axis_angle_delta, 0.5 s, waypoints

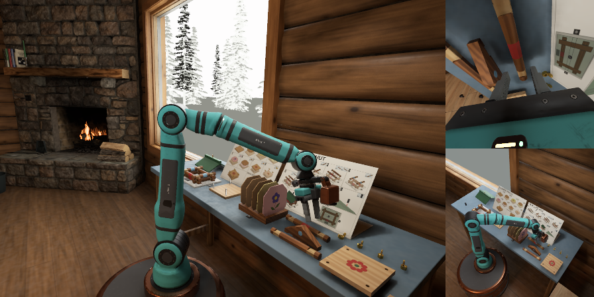R 432 -468 69, -5 -32 -95, 99 -14 0, 44. Base. Camera -448 -938 540, 63 74 -21, 76 -64 3

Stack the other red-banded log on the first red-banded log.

position: -0.3 -1.7 -5.0
